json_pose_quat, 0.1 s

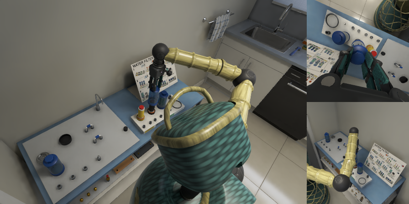R 648 -237 289, 0 0 -100, -36 93 0, 35. Camera -1 203 986, 56 -39 -73, -46 -88 11
{"arm": {"position": [0.648, -0.237, 0.289], "rotation": [0.001, 0.183, -0.983, 0.001], "gripper": 0.035}}

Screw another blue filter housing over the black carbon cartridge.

{"arm": {"position": [0.649, -0.237, 0.268], "rotation": [0.002, 0.226, -0.974, 0.001], "gripper": 0.021}}
